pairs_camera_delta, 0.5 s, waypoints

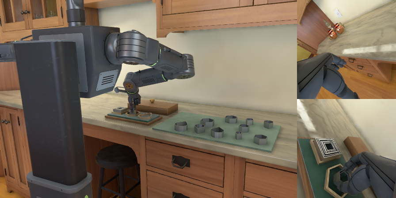R -88 59 1347, 3 97 23, 7 -23 97, 27, tips 12 20 104, 20 59 105, 5 59 105, -8 35 47, -18 35 43. L -642 -78 1351, 3 97 22, 33 20 -92, 81, tips 13 10 103, 18 -89 104, 3 -90 105, -11 -90 102, -24 -88 86. Base. Camera 403, -3 -97 -22

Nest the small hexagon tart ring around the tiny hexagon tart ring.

R: position x=+1 y=+5 z=+1 rotation rx=+0.0 ry=+0.1 rz=+0.0 grip=-15 thumb thumb_x=+1 thumb_y=+12 thumb_z=-2 index index_x=+0 index_y=-6 index_z=-1 middle middle_x=+0 middle_y=-6 middle_z=-1 ring ring_x=+0 ring_y=+1 ring_z=+0 little little_x=+0 little_y=+0 little_z=+0 | L: position x=+0 y=+0 z=+0 rotation rx=+0.0 ry=+0.0 rz=+0.0 | base forward=+0 left=+0 turn_left=+0.0
